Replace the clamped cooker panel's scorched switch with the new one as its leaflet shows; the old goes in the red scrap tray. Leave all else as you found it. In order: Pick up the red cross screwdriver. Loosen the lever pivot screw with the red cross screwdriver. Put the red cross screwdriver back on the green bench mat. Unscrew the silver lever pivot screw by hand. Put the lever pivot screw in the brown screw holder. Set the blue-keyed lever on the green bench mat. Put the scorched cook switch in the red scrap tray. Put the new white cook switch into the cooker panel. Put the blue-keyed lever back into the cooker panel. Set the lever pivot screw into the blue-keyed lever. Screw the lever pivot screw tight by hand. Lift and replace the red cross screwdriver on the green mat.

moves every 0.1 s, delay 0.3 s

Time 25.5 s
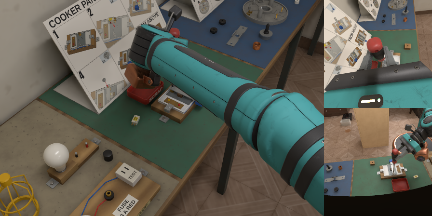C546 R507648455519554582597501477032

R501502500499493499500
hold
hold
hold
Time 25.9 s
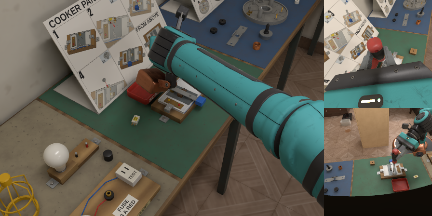C546 R507648455504554584600501495032

R502500499
R502497499499501500500
R506489501498502502500
R511481503497504506500
R521476509496507513500
R530479517494510520500
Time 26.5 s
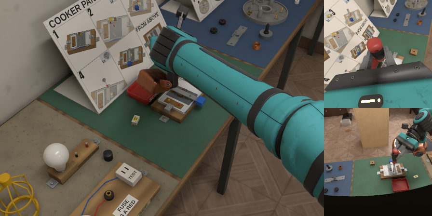C546 R507648455503555584600501495032

R541491529491514527500
R547503539489517531500
R550516545488519534500
R550525547487521534500
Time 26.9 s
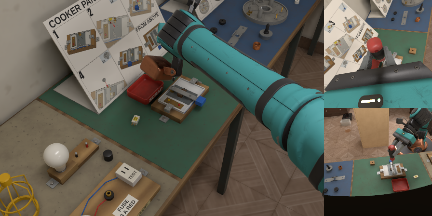C546 R514642459501560580598517486032

R548532545486523534500
R544536542484524533500
R540538538483525533500
R535540534482525532500
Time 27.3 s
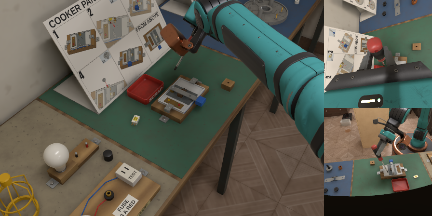C546 R530648474492570571579548461032

R530541530482526530500
R525540526481526529500
R519539522480527528500
R514537519479527527500
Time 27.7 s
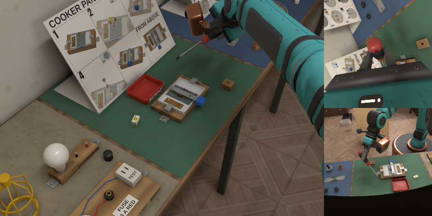C546 R544662487483578560541561432032

R509534517478528526500
R504531515477528524500
R499527511477527523500
R496526506477525520500
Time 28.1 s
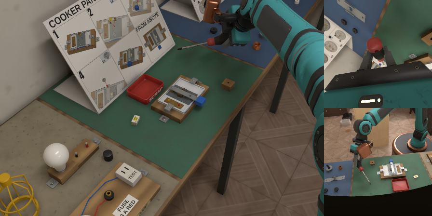C546 R550675495473584548497549413032

R494526500480522517500
R493526495483518513500
R493523493488513510500
R495520493492508506500
